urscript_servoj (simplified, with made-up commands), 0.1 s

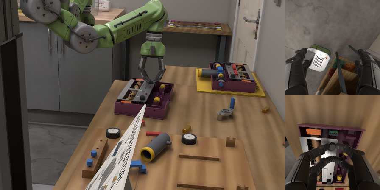R joints -39 19 19 71 111 151 153, 461 77 63, 0 -14 -99, 100 3 0, 12, tips 18 -14 146, 18 14 146, -18 5 142, -18 -5 143. L joints 88 -37 75 72 126 140 -120, 90 529 85, 0 0 -100, 92 39 0, 126, tips 18 74 147, 18 -74 147, -18 -74 147, -18 74 147. Torso joints 728. Base. Camera 557 -1329 524, -9 93 -35, 99 11 4
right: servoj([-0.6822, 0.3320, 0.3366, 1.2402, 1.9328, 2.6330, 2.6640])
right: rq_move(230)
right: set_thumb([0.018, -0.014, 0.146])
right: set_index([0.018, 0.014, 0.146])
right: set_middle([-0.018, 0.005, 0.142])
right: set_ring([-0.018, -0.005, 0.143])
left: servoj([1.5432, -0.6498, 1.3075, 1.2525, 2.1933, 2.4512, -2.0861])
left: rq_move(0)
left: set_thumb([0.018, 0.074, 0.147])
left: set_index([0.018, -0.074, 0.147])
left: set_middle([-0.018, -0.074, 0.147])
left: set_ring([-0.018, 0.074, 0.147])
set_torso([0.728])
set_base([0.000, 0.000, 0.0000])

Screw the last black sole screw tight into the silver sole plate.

right: servoj([-0.6819, 0.3353, 0.3346, 1.2383, 1.9230, 2.6492, 2.6963])
right: rq_move(254)
right: set_thumb([0.018, 0.013, 0.131])
right: set_index([0.018, -0.024, 0.122])
right: set_middle([-0.018, -0.023, 0.123])
right: set_ring([-0.018, 0.023, 0.124])
left: servoj([1.5446, -0.6488, 1.3062, 1.2511, 2.1948, 2.4505, -2.0872])
set_base([0.000, 0.000, 0.0003])
